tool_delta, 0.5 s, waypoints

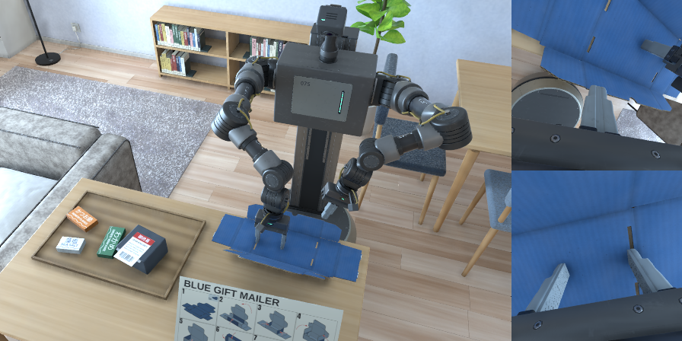R 66 1211 914, -4 99 -14, -95 0 30, 78. L 255 1121 965, -38 92 -6, -92 -37 9, 0. Base. Camera 1227, 1 69 73, 100 -1 0

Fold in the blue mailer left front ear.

R496500509500499499500 L459447492469518513500 B500500500
